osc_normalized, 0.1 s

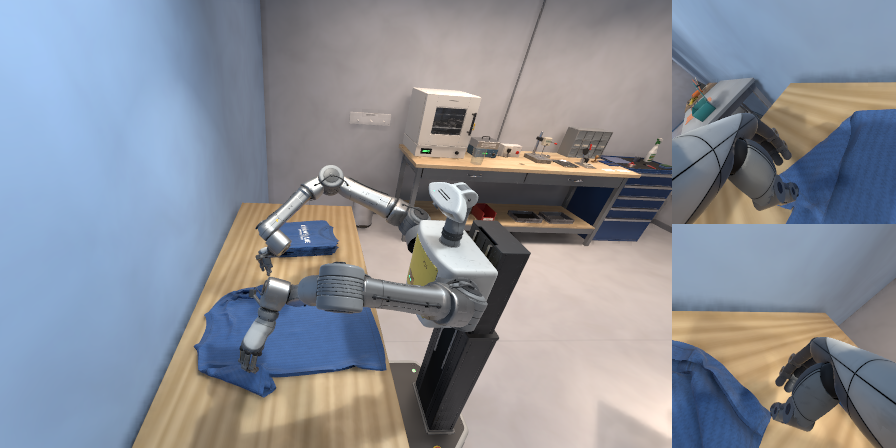R 703 -248 97, 0 1 -100, 51 -86 -1, 23, tips 15 31 134, 25 70 135, 7 71 135, -11 71 132. L 681 187 96, 0 -1 -100, -44 -90 1, 33, tips 14 -26 134, 24 -75 135, 7 -76 135, -11 -76 131. Base. Camera 518 813 963, -8 -86 -50, -100 6 7

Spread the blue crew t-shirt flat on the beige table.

[-0.001, 0.014, -0.040, 0.000, 0.000, 0.000, 0.55, 0.000, 0.000, 0.000, 0.000, 0.000, 0.000, 0.000, 0.000, 0.000, 0.000, 0.000, 0.000, 0.005, -0.010, -0.042, 0.000, 0.000, 0.000, 0.36, 0.000, 0.000, 0.000, 0.000, 0.000, 0.000, 0.000, 0.000, 0.000, 0.000, 0.000, 0.000, 0.000, 0.000, 0.000]
